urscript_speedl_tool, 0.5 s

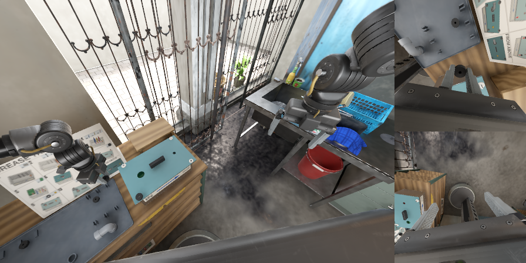R 300 338 278, 0 100 0, 89 0 -45, 110. L -417 598 254, 0 100 0, -5 0 100, 26. Base. Camera 769, 0 74 67, 100 0 0

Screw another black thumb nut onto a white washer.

speedl(in_tool([0.000, 0.000, 0.000, 0.00, 0.00, 0.00]), a=5) # right
rq_move(0) # right
speedl(in_tool([-0.083, 0.114, -0.032, 0.01, 0.00, -0.91]), a=5) # left
rq_move(253) # left
set_base([0.000, 0.000, 0.000])
